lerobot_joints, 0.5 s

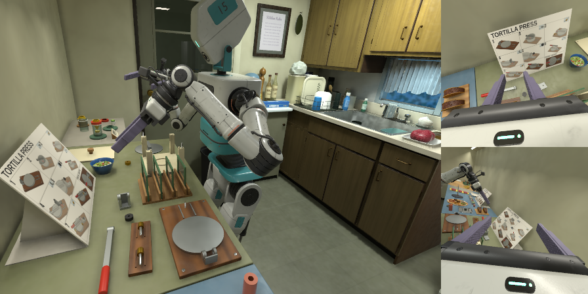R joints 22 29 33 137 -85 85 -22, 402 -198 1247, 60 79 -7, 78 -58 23, 128. L joints 47 66 -15 122 -111 89 28, 515 327 1143, 69 -13 -71, -19 -98 0, 50. Torso joints 393. Base. Camera 509 1012 1398, -38 -85 -37, -92 39 5
{"right_j1.pos": 21.9, "right_j2.pos": 28.5, "right_j3.pos": 32.7, "right_j4.pos": 137.4, "right_j5.pos": -85.1, "right_j6.pos": 84.8, "right_j7.pos": -22.4, "right_grip.pos": 100, "left_j1.pos": 47.4, "left_j2.pos": 65.6, "left_j3.pos": -15.3, "left_j4.pos": 122.4, "left_j5.pos": -110.6, "left_j6.pos": 89.1, "left_j7.pos": 28.0, "left_grip.pos": 39, "t1.pos": 393.3, "forward.pos": 0.0, "left.pos": 0.0, "turn_left.pos": 0.0}

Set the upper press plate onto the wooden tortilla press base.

{"right_j1.pos": 20.3, "right_j2.pos": 30.8, "right_j3.pos": 31.4, "right_j4.pos": 136.5, "right_j5.pos": -84.6, "right_j6.pos": 87.3, "right_j7.pos": -21.7, "right_grip.pos": 69, "left_j1.pos": 47.5, "left_j2.pos": 65.6, "left_j3.pos": -15.3, "left_j4.pos": 122.3, "left_j5.pos": -110.5, "left_j6.pos": 89.1, "left_j7.pos": 28.0, "left_grip.pos": 39, "t1.pos": 393.3, "forward.pos": 0.0, "left.pos": 0.0, "turn_left.pos": 0.0}
